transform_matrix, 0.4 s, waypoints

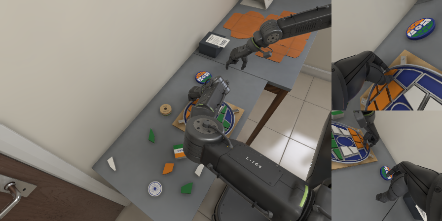R 463 -329 115, 0 0 -100, 88 48 0, 37, tips 12 5 105, 13 73 105, 5 37 62, -8 34 55, -18 33 50. L 542 -125 37, 0 0 -100, -99 14 0, 4, tips 13 -27 105, 13 -51 106, 5 -37 61, -8 -34 54, -18 -33 49. Base. Camera 301 350 757, 39 -40 -83, -81 -58 -9
right matrix: -0.479 0.878 0.000 0.463 0.878 0.479 0.002 -0.329 0.002 0.001 -1.000 0.115; gripper: 0.037; thumb: 0.012 0.005 0.105; index: 0.013 0.073 0.105; middle: 0.005 0.037 0.062; ring: -0.008 0.034 0.055; little: -0.018 0.033 0.050
left matrix: -0.143 -0.990 0.001 0.542 -0.990 0.143 0.005 -0.125 -0.005 0.000 -1.000 0.037; gripper: 0.004; thumb: 0.013 -0.027 0.105; index: 0.013 -0.051 0.106; middle: 0.005 -0.037 0.061; ring: -0.008 -0.034 0.054; little: -0.018 -0.033 0.049
base: 0.000 0.000 0.000

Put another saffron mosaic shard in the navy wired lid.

right matrix: -0.479 0.878 0.000 0.463 0.878 0.479 0.002 -0.329 0.001 0.001 -1.000 0.115; thumb: 0.013 0.005 0.105; middle: 0.005 0.037 0.061
left matrix: -0.143 -0.990 0.000 0.544 -0.990 0.143 -0.003 -0.125 0.003 -0.001 -1.000 0.034; gripper: 0.000; thumb: 0.013 -0.029 0.104; index: 0.013 -0.049 0.105; middle: 0.005 -0.036 0.061; ring: -0.008 -0.034 0.055
